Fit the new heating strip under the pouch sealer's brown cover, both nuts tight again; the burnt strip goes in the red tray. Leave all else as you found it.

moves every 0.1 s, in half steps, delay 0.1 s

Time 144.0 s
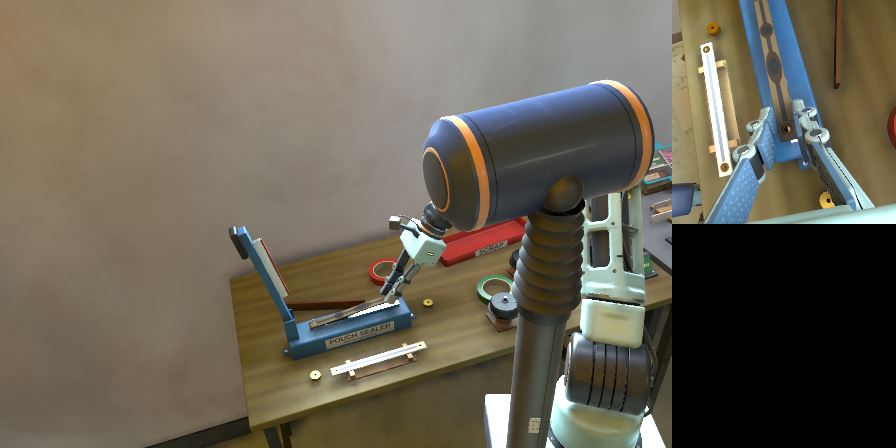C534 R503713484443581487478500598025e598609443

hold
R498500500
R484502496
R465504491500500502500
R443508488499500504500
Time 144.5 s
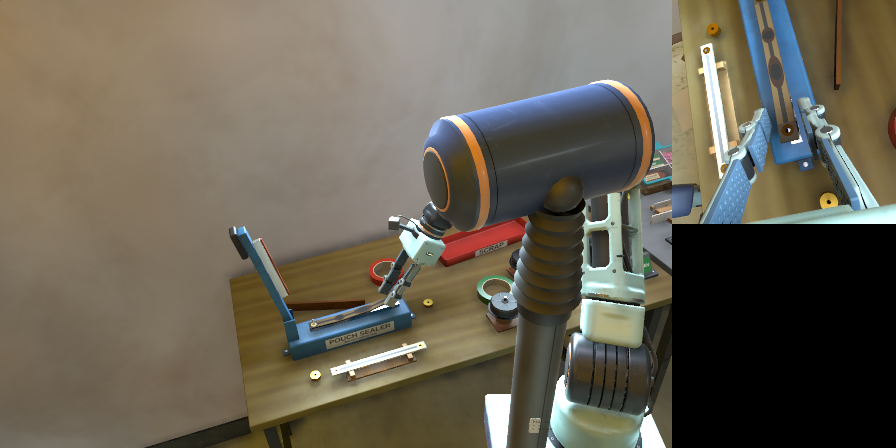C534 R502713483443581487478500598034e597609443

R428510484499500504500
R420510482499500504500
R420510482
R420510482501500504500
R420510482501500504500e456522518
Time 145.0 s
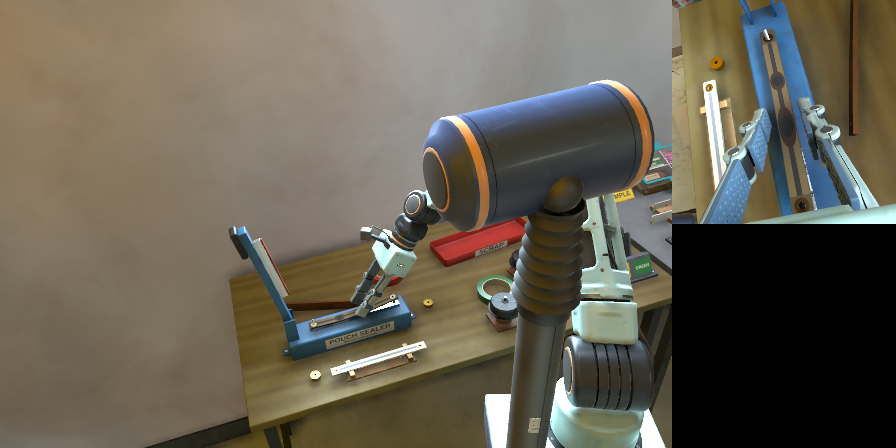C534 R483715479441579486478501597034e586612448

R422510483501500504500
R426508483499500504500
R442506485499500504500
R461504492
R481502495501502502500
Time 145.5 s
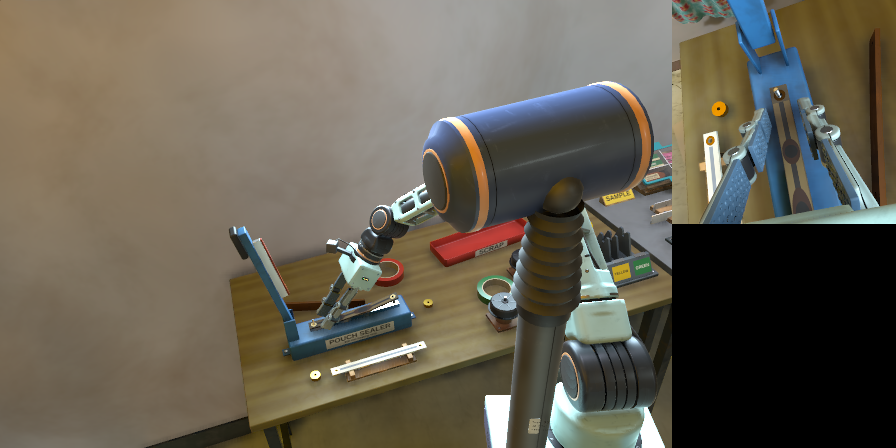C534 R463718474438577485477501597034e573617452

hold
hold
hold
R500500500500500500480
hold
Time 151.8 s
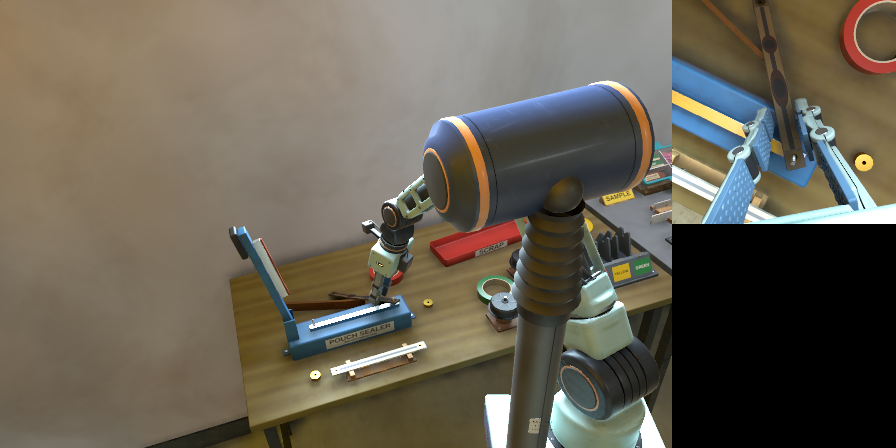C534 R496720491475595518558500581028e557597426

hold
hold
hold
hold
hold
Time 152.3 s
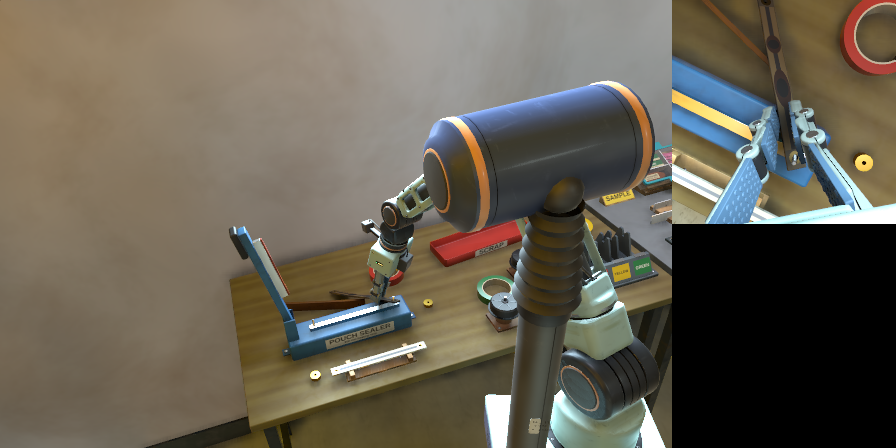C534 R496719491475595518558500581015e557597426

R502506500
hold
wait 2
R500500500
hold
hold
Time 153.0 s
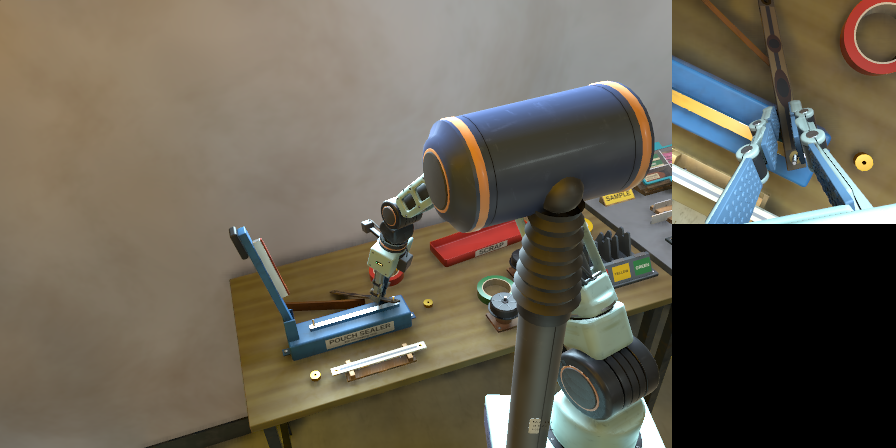C534 R496719491475595518558500581015e557597425

hold
hold
R500502500500500500513
hold
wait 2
R501500502501500502500
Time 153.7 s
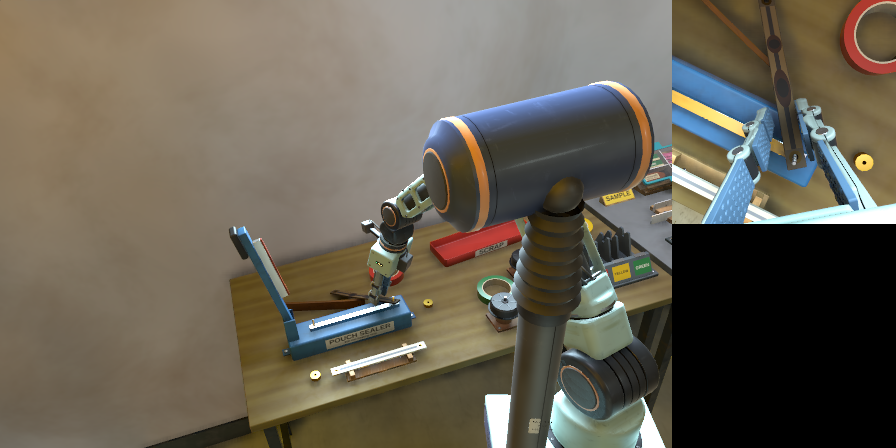C534 R496720491475595518558500581028e557597426

R505500503503504505500
R511498505505510505500
R509498504503514503500e490492483
R508500502502516500500e480494481
R506500501500516500500e482496483
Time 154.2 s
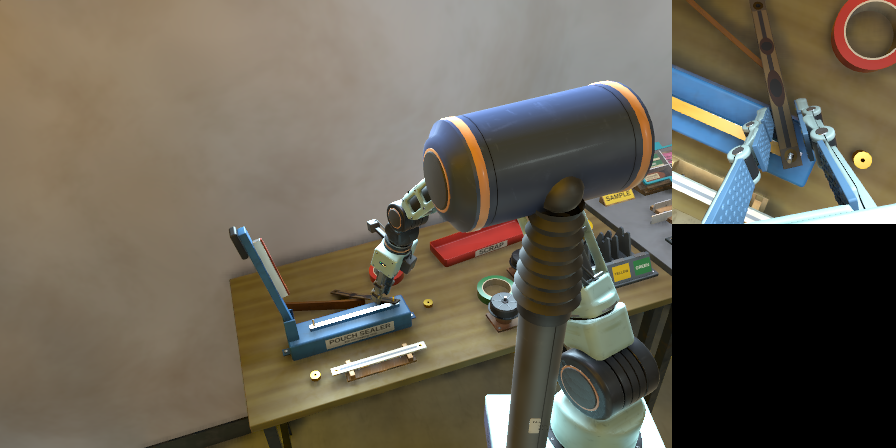C534 R498719491473594522563500577028e557596424

R508500500500518500500
R509500498500516500500
R507500498500516500500e482498481
R508500502500516500500
R504500499500516500500
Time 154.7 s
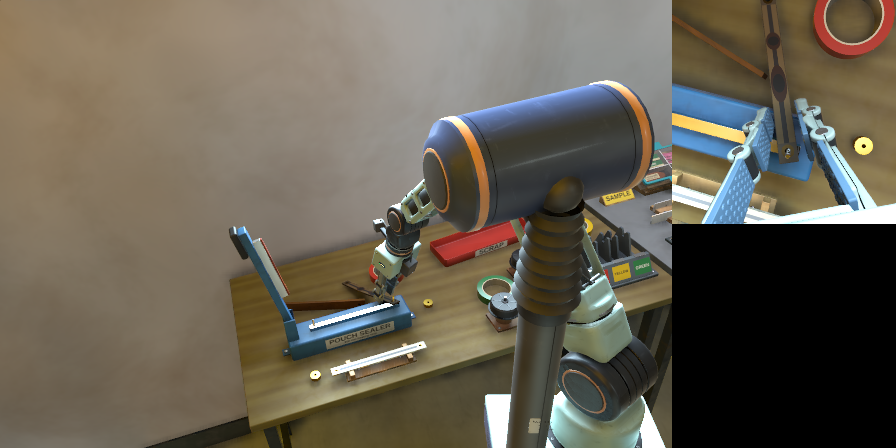C534 R500720491477594526574500567028e553595419

R500500498500512498500e479500484
R497500497500506498500
hold
hold
hold
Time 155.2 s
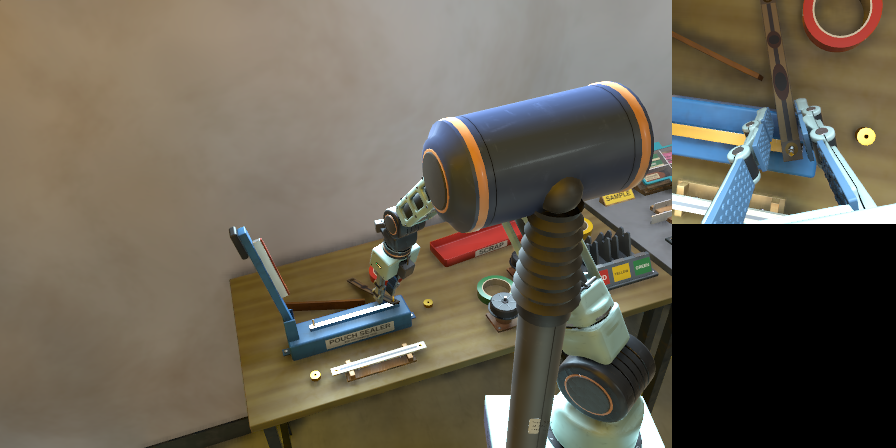C534 R500720491480594528580500560028e549595416

hold
R501502496500502500500e494498492
R502502492500504500500e490498489
Re494498492
hold
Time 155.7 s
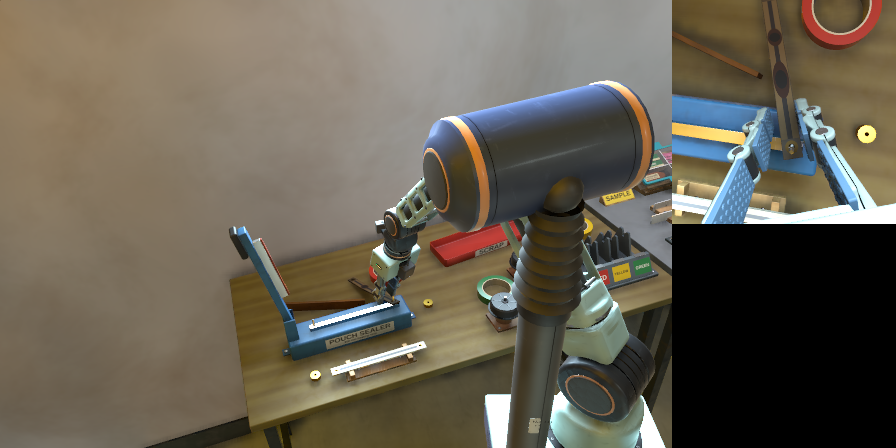C534 R500720490480594528581500559028e548595415

hold
R500500500500500500487
hold
hold
hold
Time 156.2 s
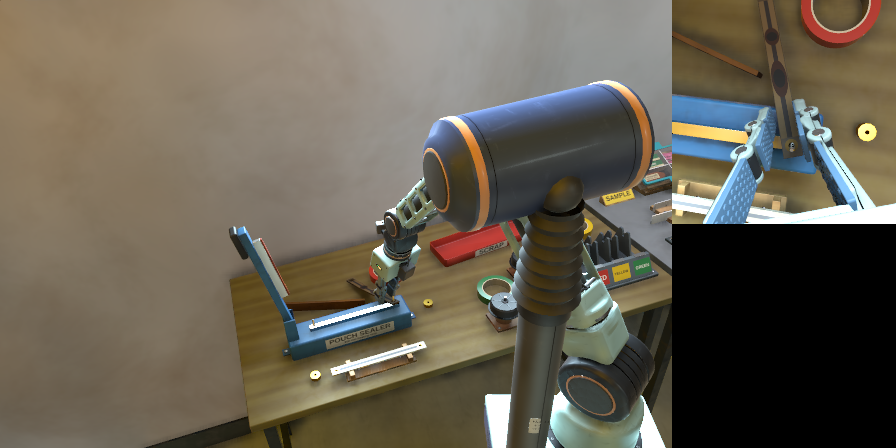C534 R500720490480594528581500559021e548595415

hold
R500500500500500500494
R500498500501500502500
R500496500505500505500
R500492498509500506500e506492485
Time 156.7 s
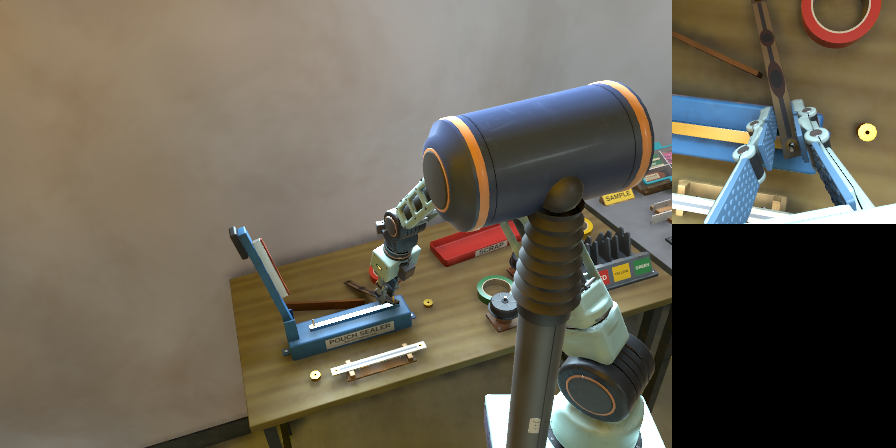C534 R500720490479594528581500559020e548594415

R500490498511500507500e507490481
R500486498511500507500e510490484
R500482498511500507500e515488483
R500480498509500506500e515488483
R500476500507500506500e513490483
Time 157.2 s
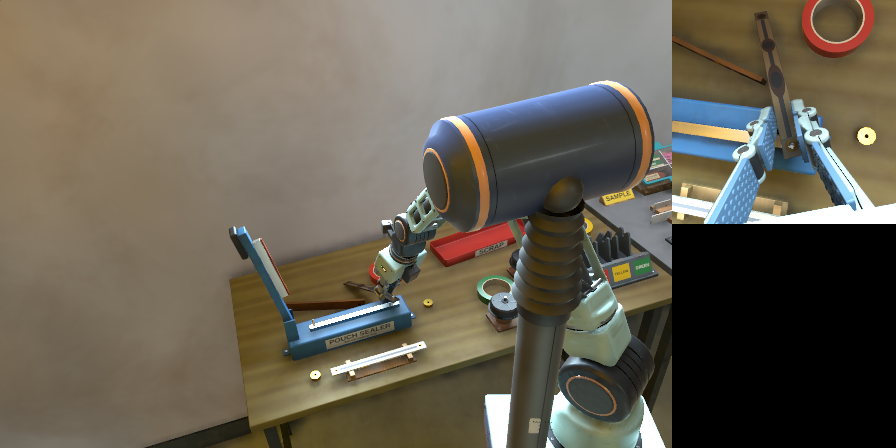C534 R500717490474589537581500559020e551592411

R500476500505500503500
R500478500503500503500
R500482500
R500486500501500502500
R500490500
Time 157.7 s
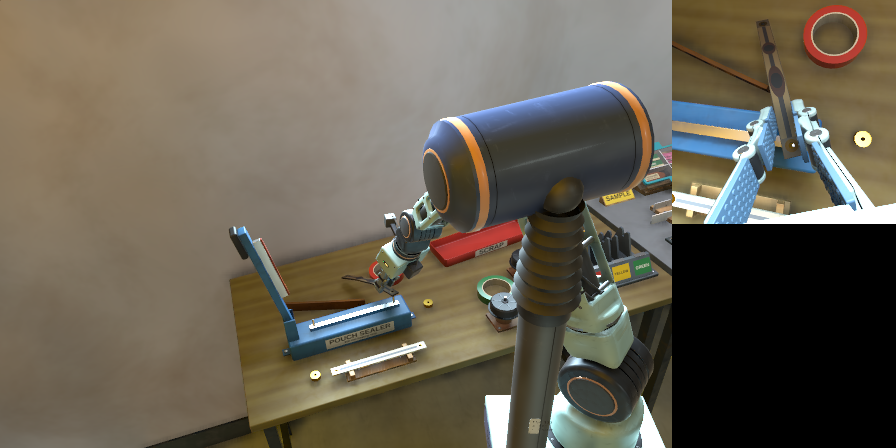C534 R501711489470586541581500559020e554589407

R500496500502500500500
hold
hold
hold
R503486505501496502500
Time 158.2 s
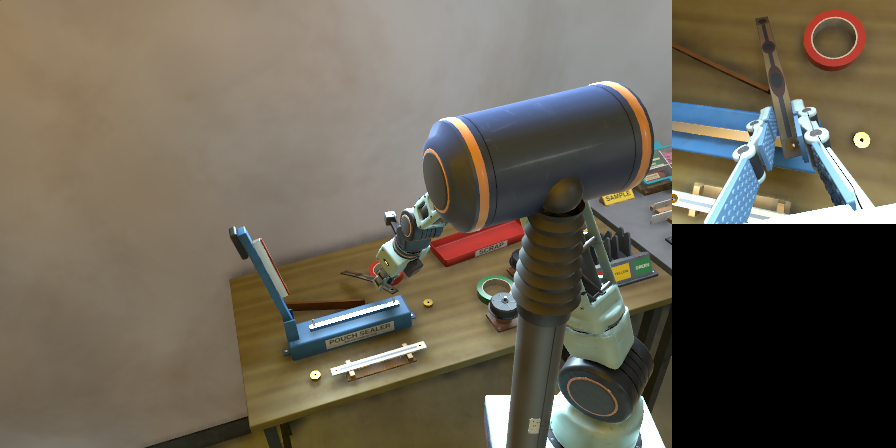C534 R500709490470586542581500559020e555589406

R507470512505490505500
R517456521508482508500e552488505
R522450528510476509500e559488504
R532456535508472508500e559494513
R546474540505468505500e551502527
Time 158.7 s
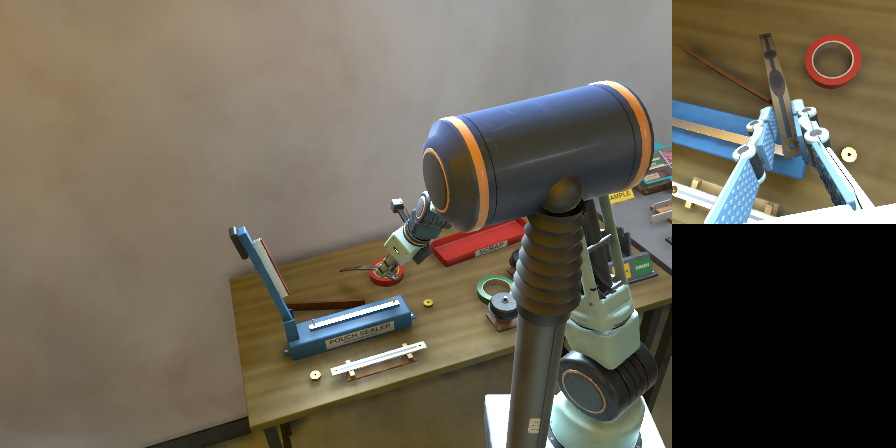C534 R505699495459581542572500570020e568586407

R553484542505464505500e546508538
R566492549505458505500e547516553
R575496554503454505500e547526567
R584500560502452507500e546538580
R584500560502452507500e545548583
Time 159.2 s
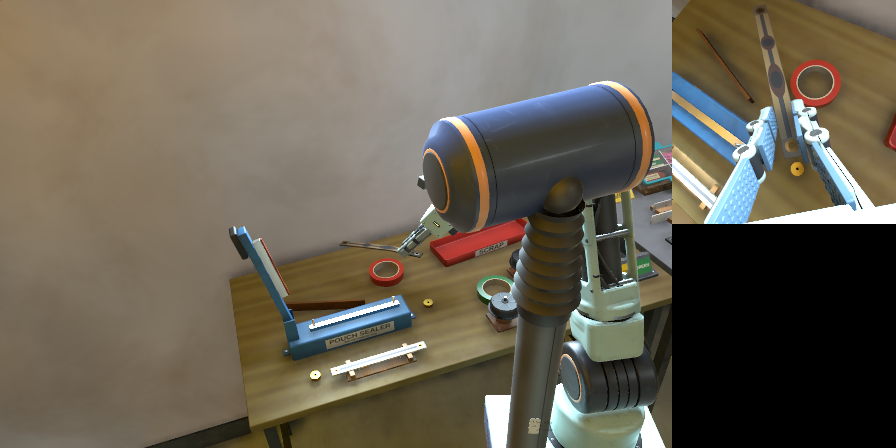C534 R519696506444578528545500589020e578589418

R581500557503452505500e544556587
R581500557501452504500
R582500558500452506500
R579502557500454506500
R569500552501458504500
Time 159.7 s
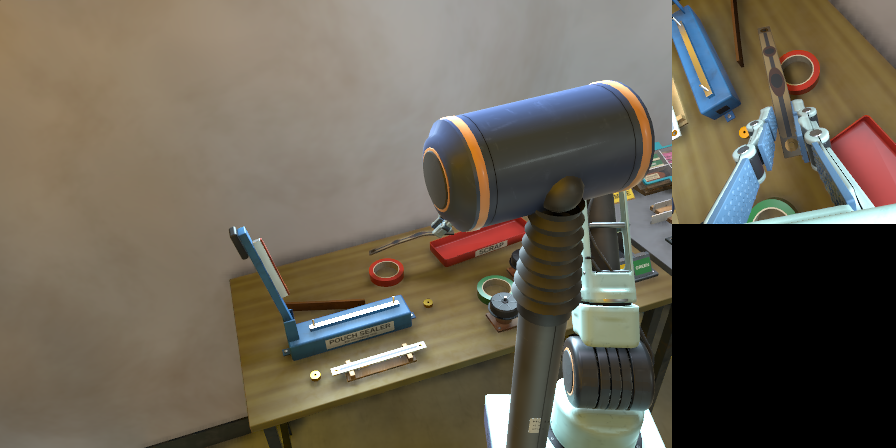C534 R545696524433574497496500600020e592612447

R559500546499464504500
R545500536499472504500
R532500527500478502500
R515500514500488502500
R501498504500496500500
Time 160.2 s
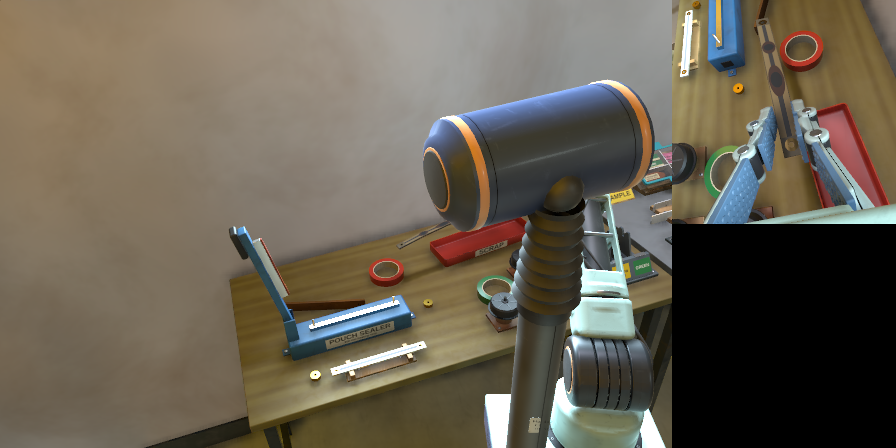C534 R559696534434572478468500595020e596637462

R498498501
hold
hold
B501498500
B505493500
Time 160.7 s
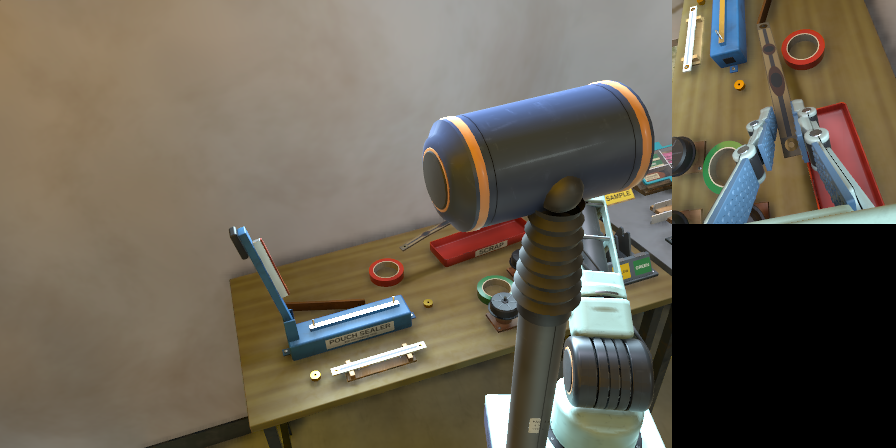C534 R559696534434572478468500595020e596638462

B511486500
B516479500
B519474500
B522470500
B524467500
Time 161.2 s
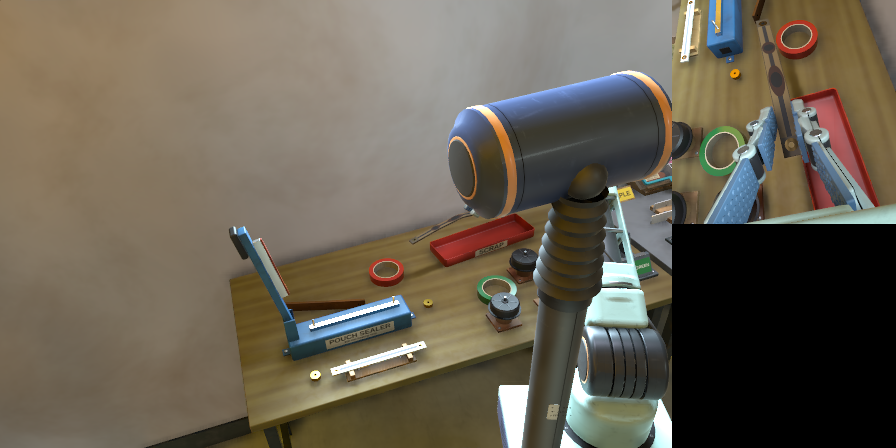C534 R567696539434572478468500595020e604638468

B525466500
B524467500
B523469500
B521472500
B517477500
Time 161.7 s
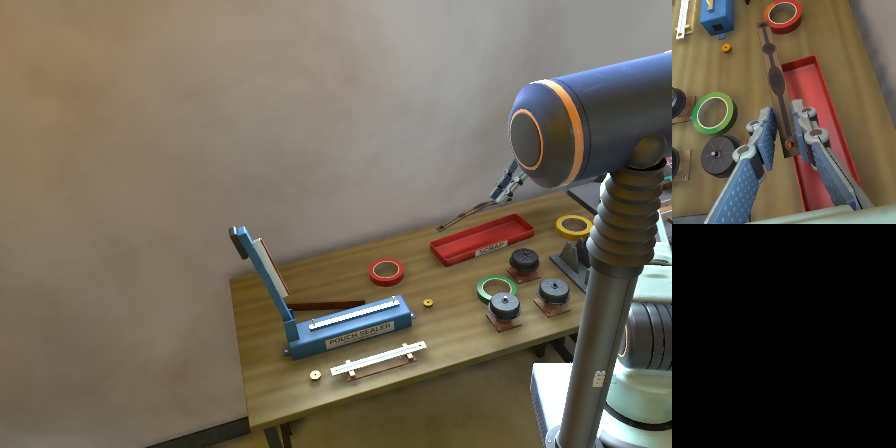C534 R588696551434572478468500595020e627638481

B513483500
R498500500 B508490499
hold
hold
hold
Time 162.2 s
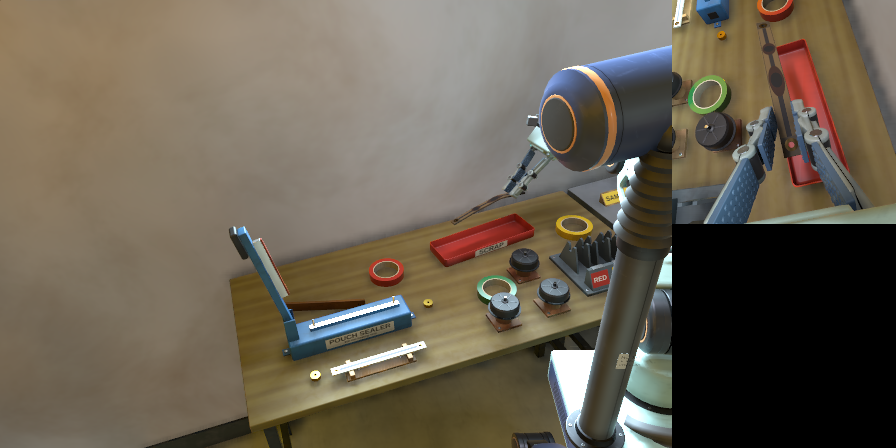C534 R596696556434572478468500595020e633638484

hold
hold
R500516508
R500538516500498498500
R500562525
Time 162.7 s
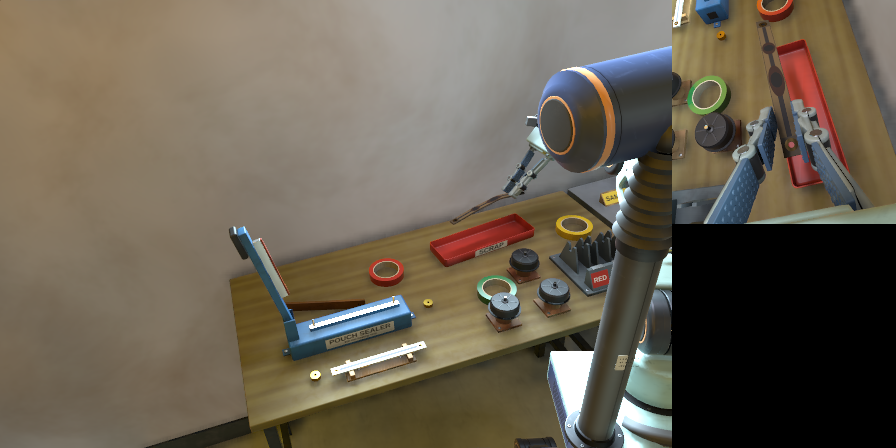C534 R595697556434572478468500595020e632639485

R499576529500498498500
R499580520503498497500
R498576510503500497500
R501568502503502497500
R501570502501500496500
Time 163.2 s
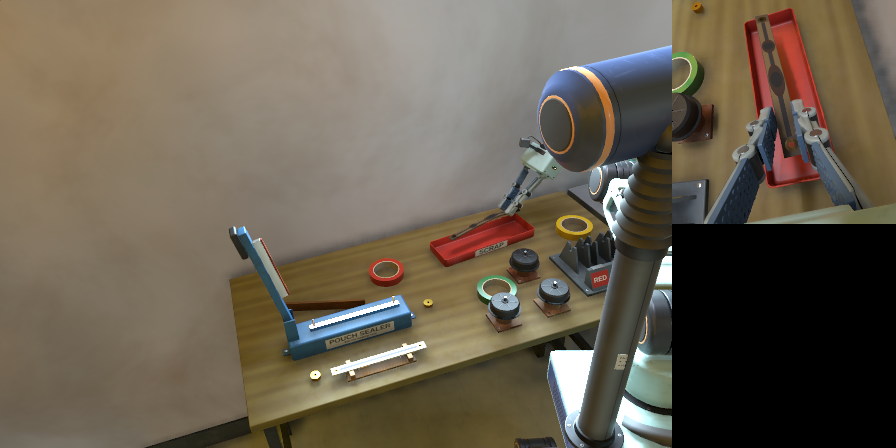C534 R595716561436574477466500594020e630658490

R502556500501500496500
R500542500501500496500
R500530500503500497500
R500526500
R500514500500500498500
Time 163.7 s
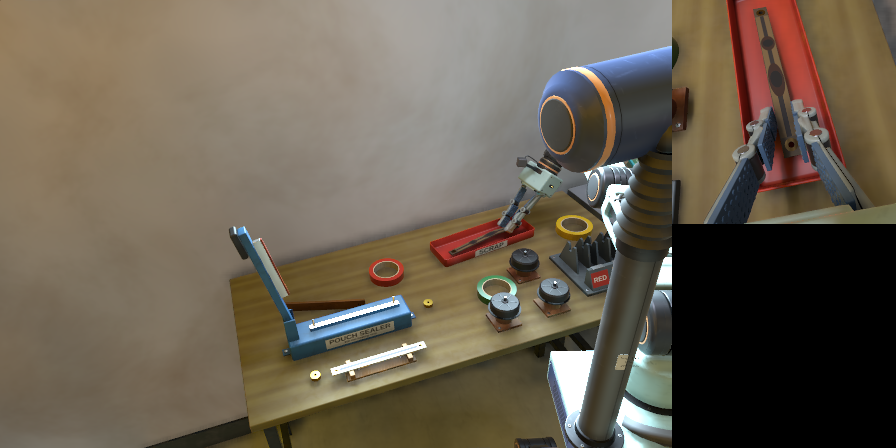C534 R595730561439576478466500594020e630662490

hold
hold
hold
R500500500500500500511
hold
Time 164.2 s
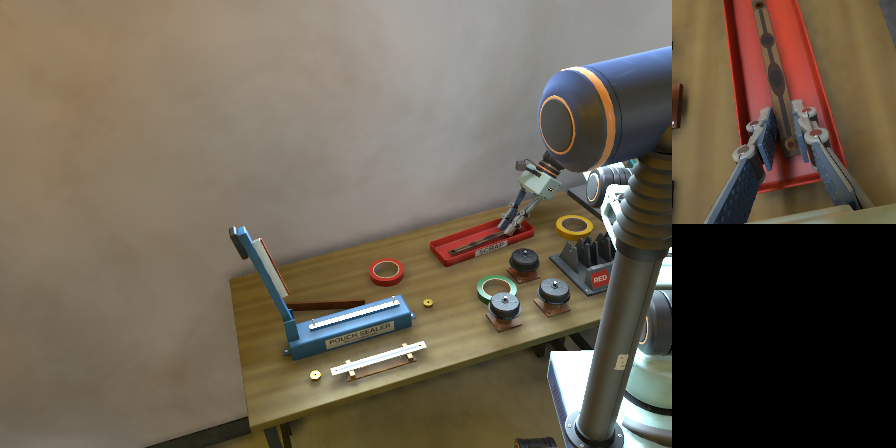C534 R595732561439577478466500594020e629662490

hold
hold
R500490502
R500472502
R499452498
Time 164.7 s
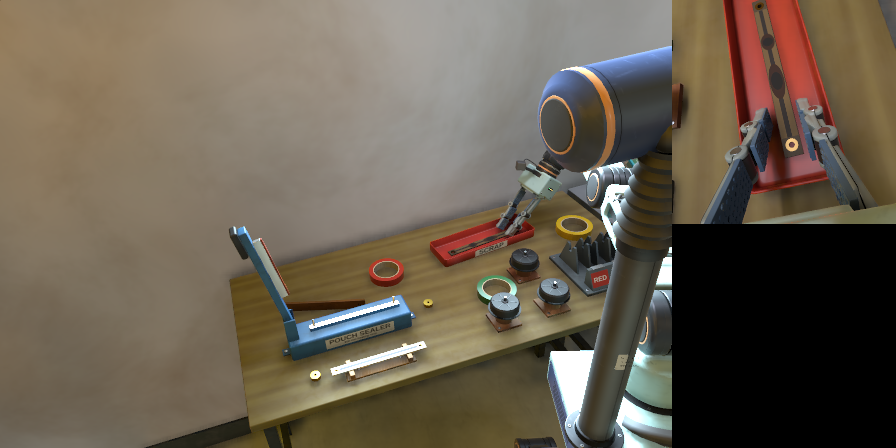C534 R595730562439577478466500594031e629661490

R496438493
R488426483
R476420465500502500500
R465420450
R461426443
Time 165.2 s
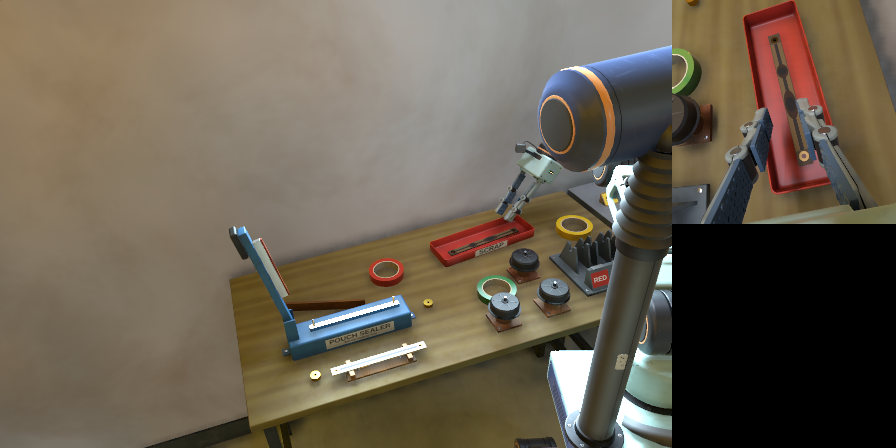C534 R592714558439576479467500594031e629643486

R452438435500502500500
R447454425
R442472418
R438490417498502500500
R438498417
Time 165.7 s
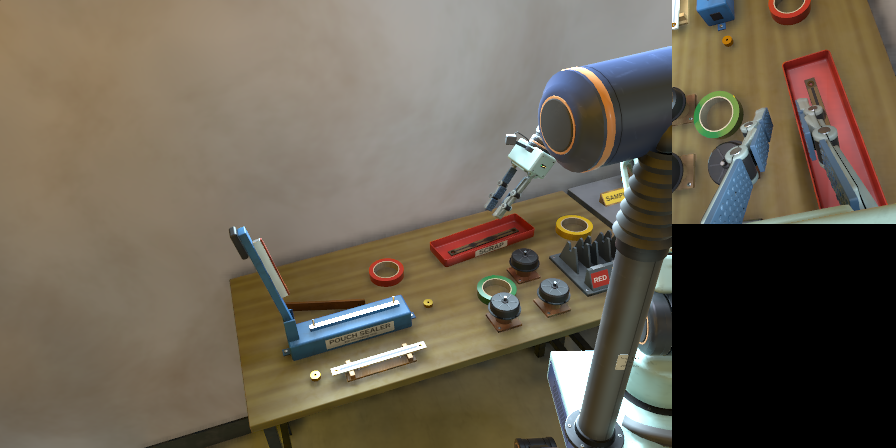C534 R579699539439577480468499595031e625614471

R439500415
R439500415500502502500
R440500417
R440500417498502500500
R438500417498502500500
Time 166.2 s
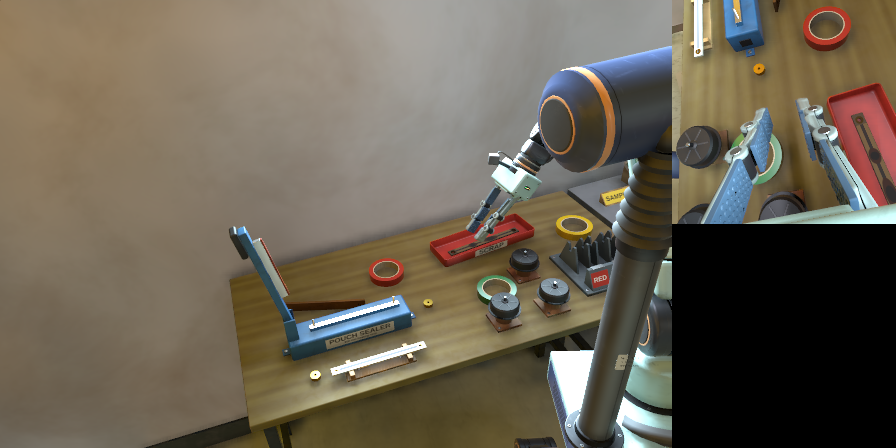C534 R562699516438576482471499596031e620599456

R438500417
R438498417500502500500
R436498416
R440500417500502500500
R440500419
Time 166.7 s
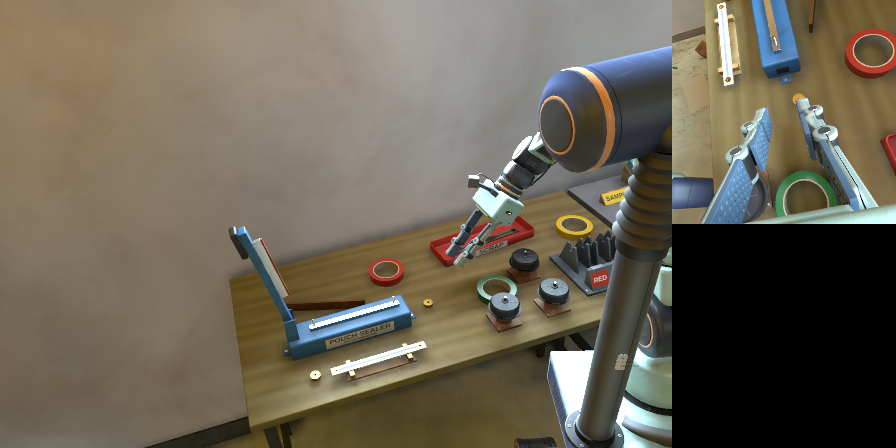C534 R545699493438577483473499596031e615590442

R443500422500502500500
R452500435
R468500455
R481498477
R492500490
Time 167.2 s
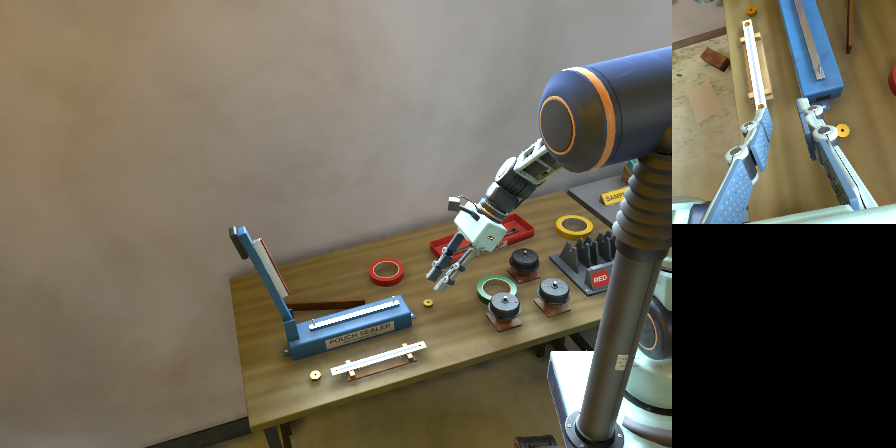C534 R531699474438577484474499597031e611586431

hold
hold
hold
B499502500
R500500502500502500500 B495507500
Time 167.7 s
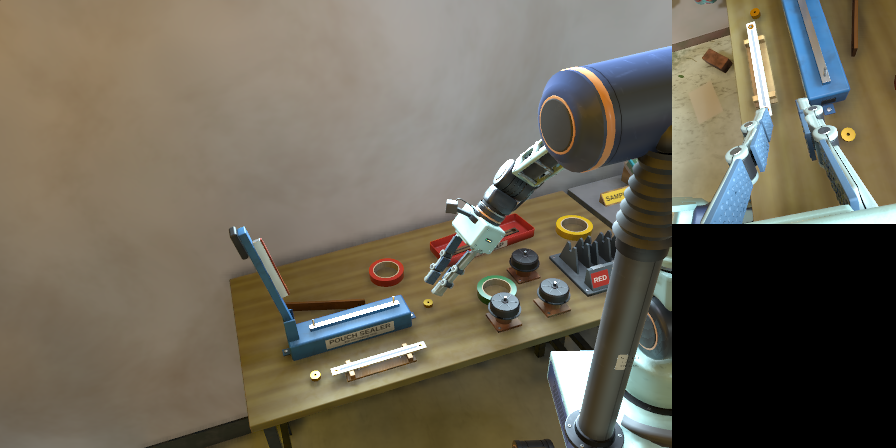C534 R530699473438577484474500597031e611586431

B490513500
B485520500
B481526500
B478530500
B476532500
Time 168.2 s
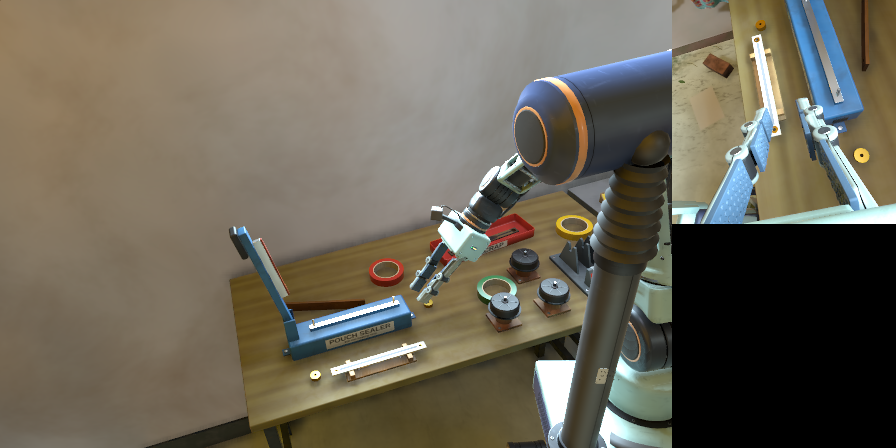C534 R520699467438577484475500597031e602586426

B474534500
B475533500
B477531500
B479528500
B483523500
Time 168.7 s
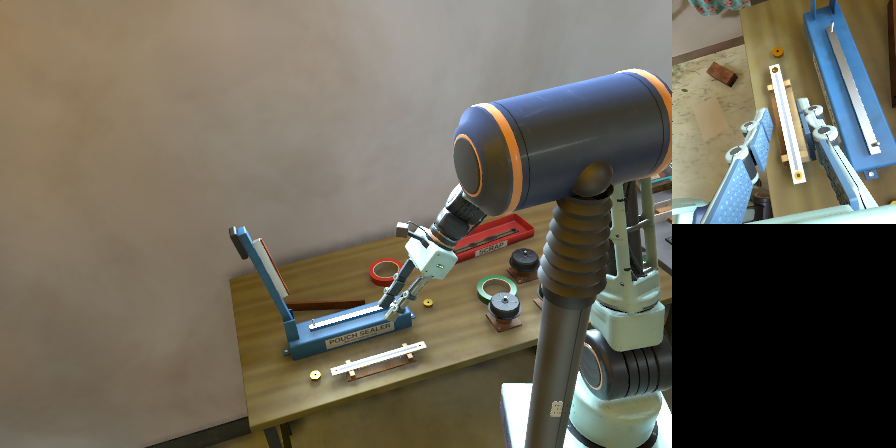C534 R499699455438577484475500597031e579586413

B488517500
B492510500
hold
hold
R502500500
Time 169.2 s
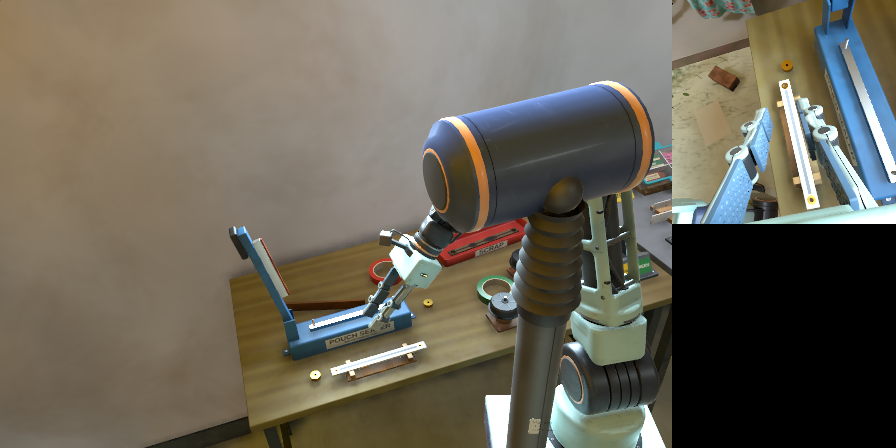C534 R494699452438577484475499597031e574586409

hold
hold
R500502500500500500503
R500518500
R500536500
R500558500
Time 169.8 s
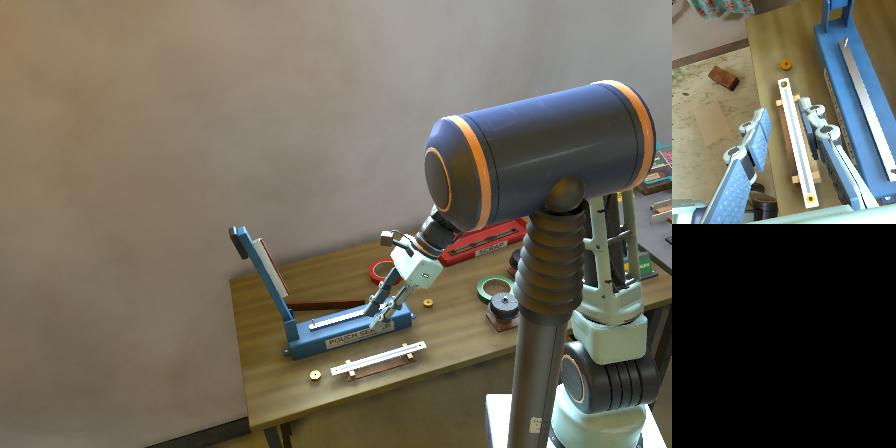C534 R494701452438577484475499597034e574586411

R502574500
R502580500
R500576500500500500500
R500566498
R502552500
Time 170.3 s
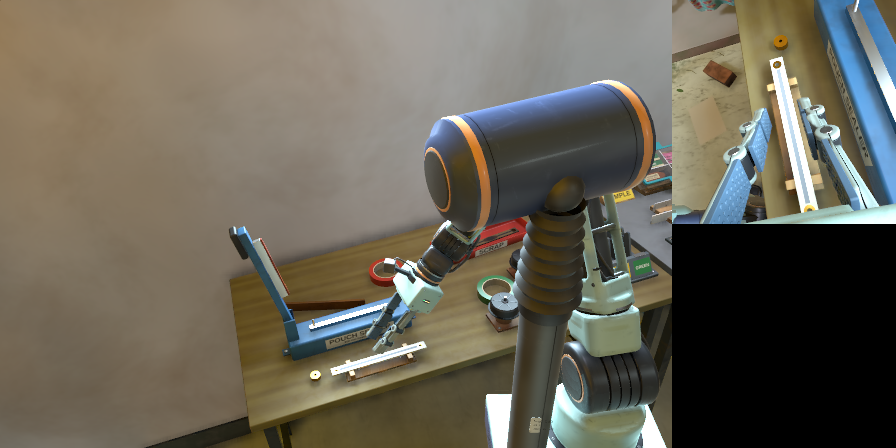C534 R494722452438576484475500597034e573596430

R502536500
R500526500
R500514498
hold
hold
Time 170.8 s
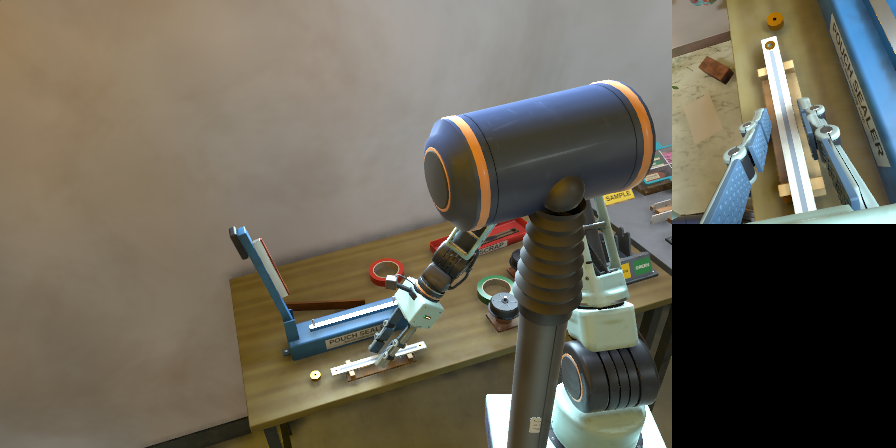C534 R494729452438576484475500597034e574600435

hold
R500500500500500500482
hold
hold
hold
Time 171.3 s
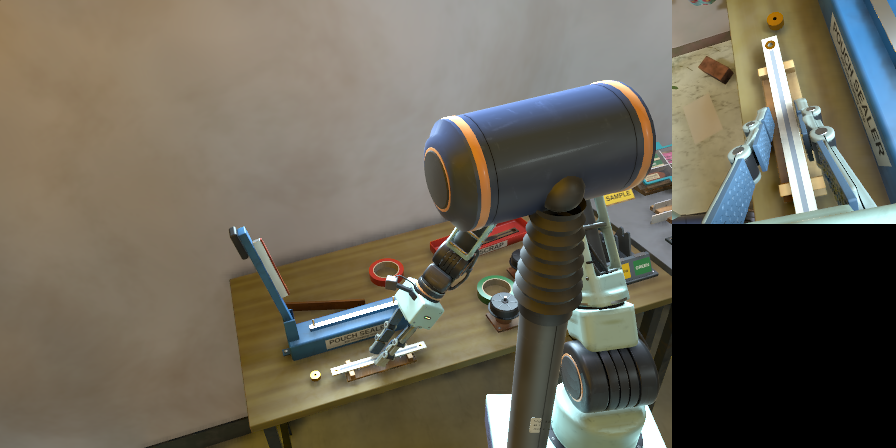C534 R494729452438577484475500597020e574600435

hold
hold
R500492502500500500495
R500476502
R499454506
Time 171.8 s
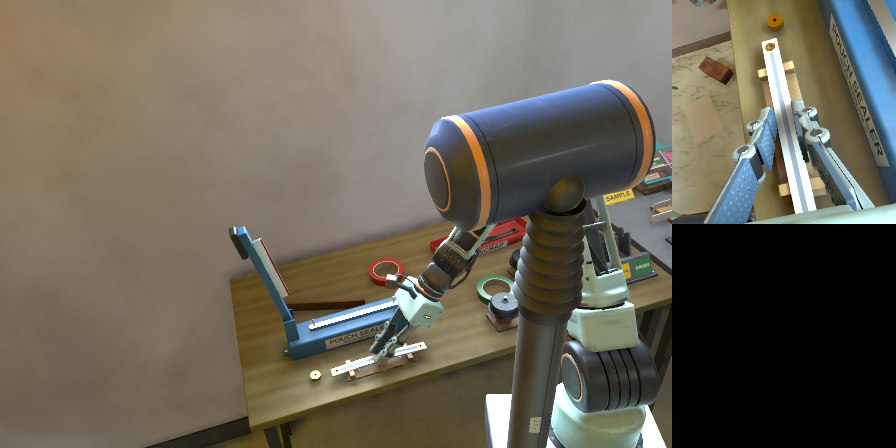C534 R494727452438577484475500597020e574599433

R492434515
R484426531
R475426551
R467448566
R462476577
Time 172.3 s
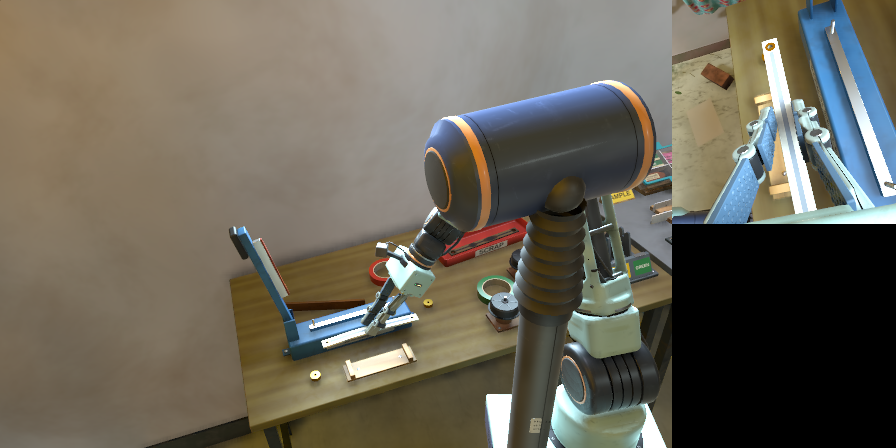C534 R490710460438577484475500597020e572593424

R464496571
R473502551
R486500530
R495500511
hold
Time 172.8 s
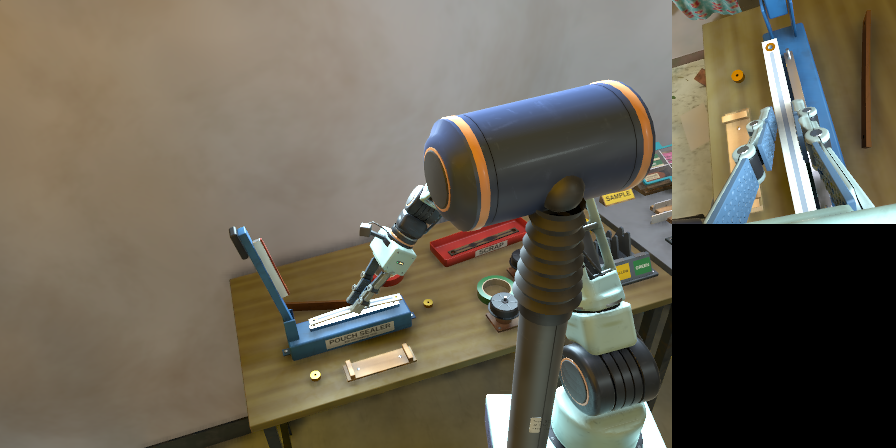C534 R483709474438576484475500597020e567598432

hold
R495502513
R491506527
R494512523
R497516514
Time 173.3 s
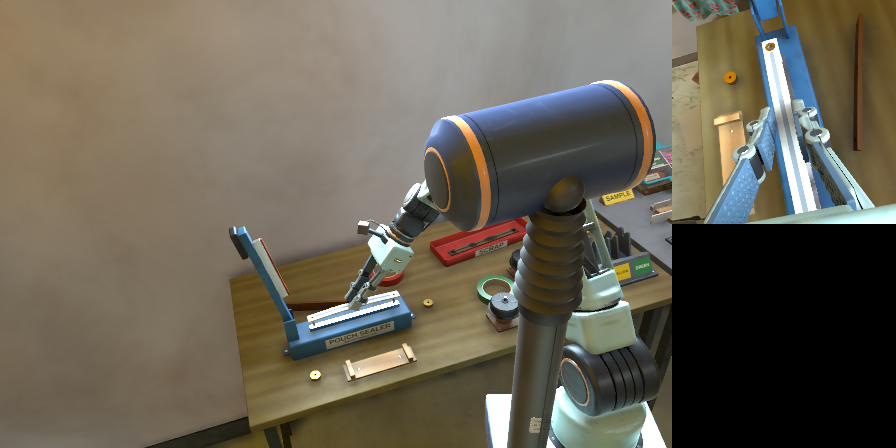C534 R482710478438576484475500597020e566601434

R499516506
R499516504
R500514500
R500514500
hold
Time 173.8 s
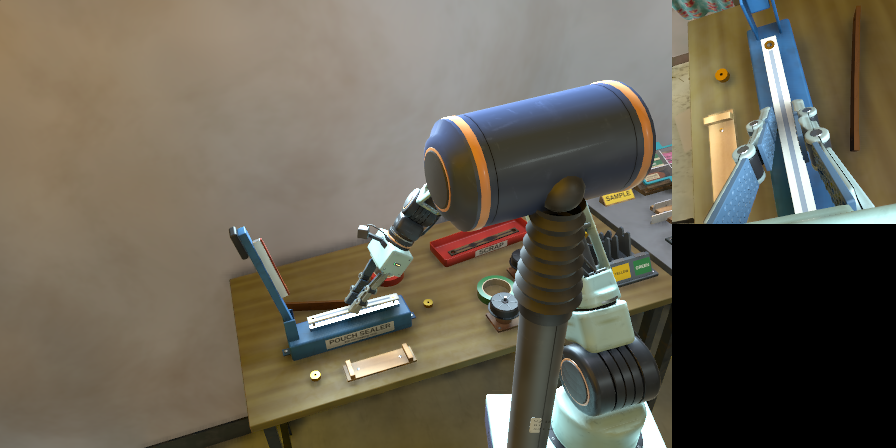C534 R482714479437576484475500597020e566603437

R500502500
hold
hold
R500506500
R500514500
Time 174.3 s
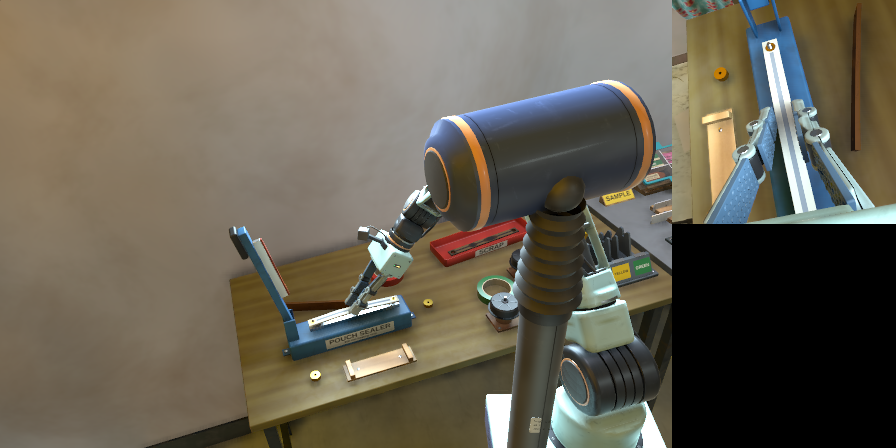C534 R482715479437576484475500597020e566603437

R500516500
R500514500
R500510500
hold
hold
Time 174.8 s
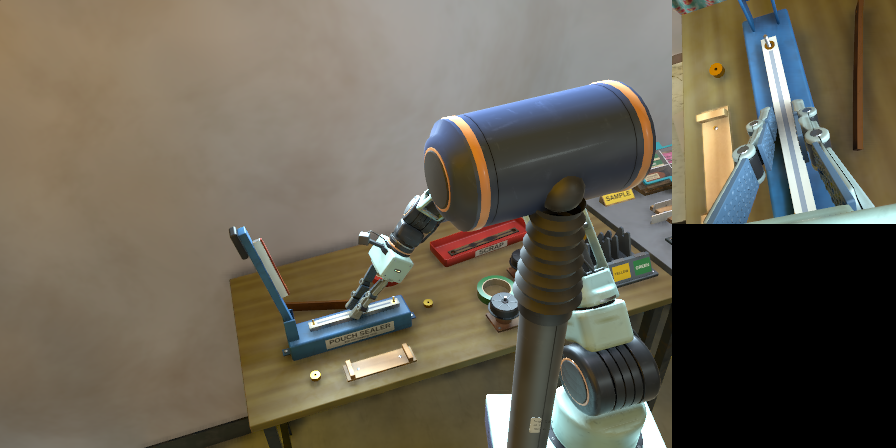C534 R482718479437576484475500597020e565605439

hold
R500498500500500500514
hold
hold
hold
R500492500500500498500
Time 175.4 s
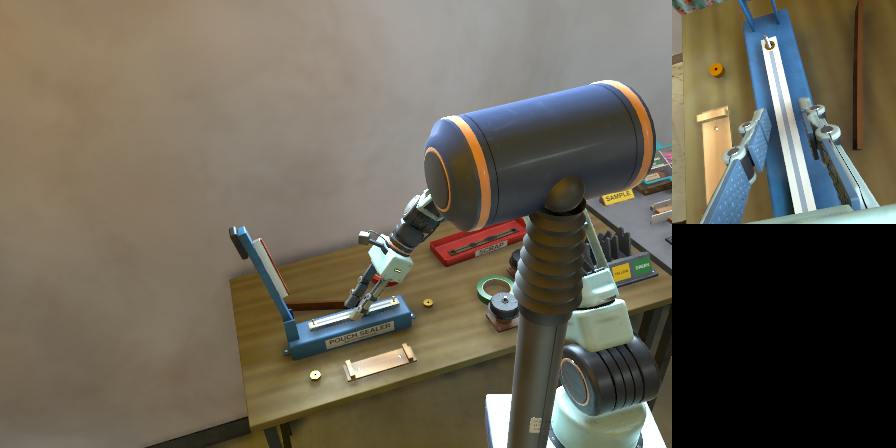C534 R482718479437576484475500597034e565605439

R500474500501500496500
R500456500504500484500
R500442500509498465500
R496440499511498457500
R498452501509500463500
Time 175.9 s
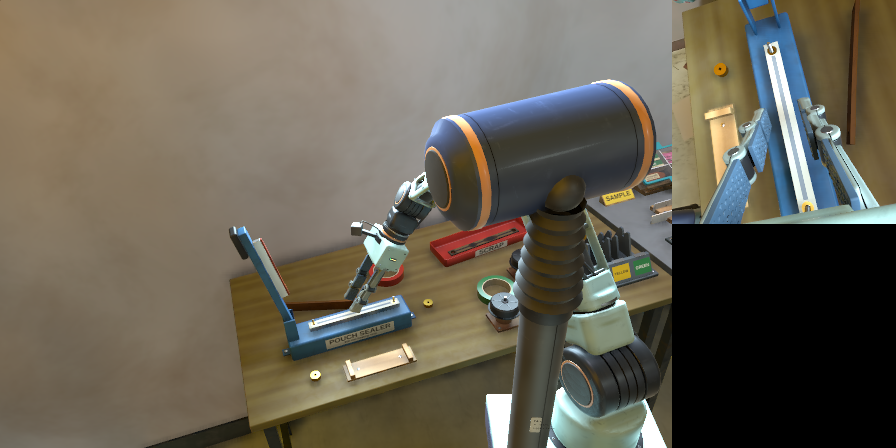C534 R482710479448584486474500597034e560599431

R501472502506502477500
R500490502
R500498500501500496500
hold
hold
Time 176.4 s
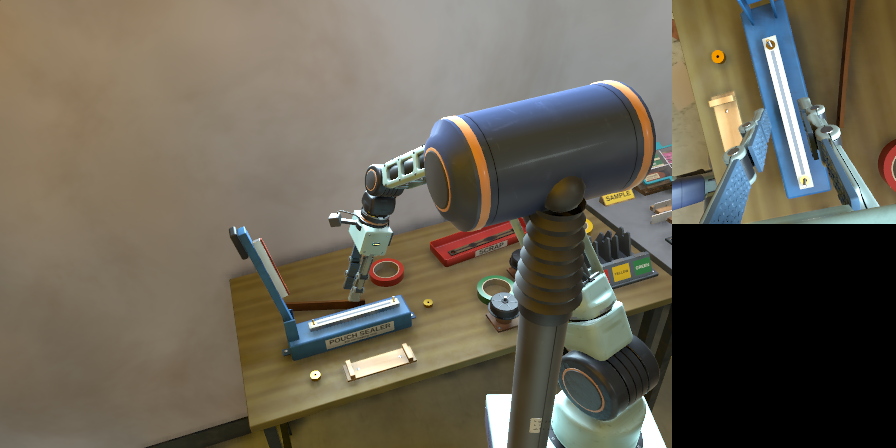C534 R482703479465593491475500597034e554597423

R488502514500506500505
R474506529500514500500
R457512547500524498500
R446514561502530499500
R438522569503534497500
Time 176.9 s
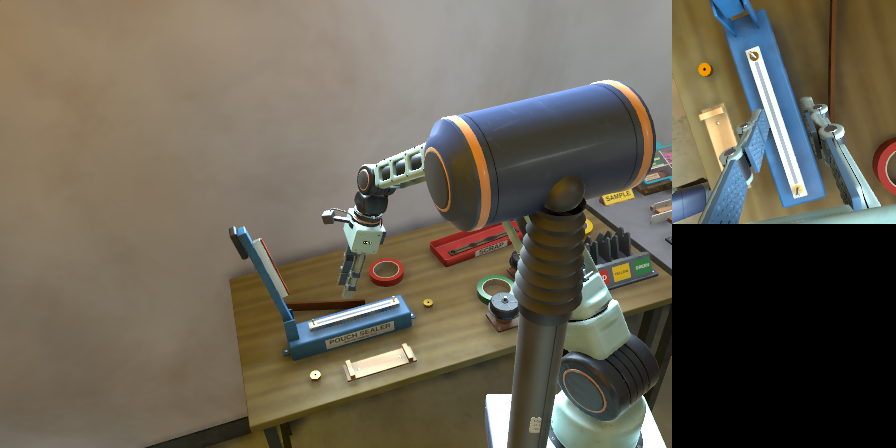C534 R476704485464593494485501599039e550600426

R435530572501532496500
R443546564502520499500
R454556554502510500500
R468548537
R480534524
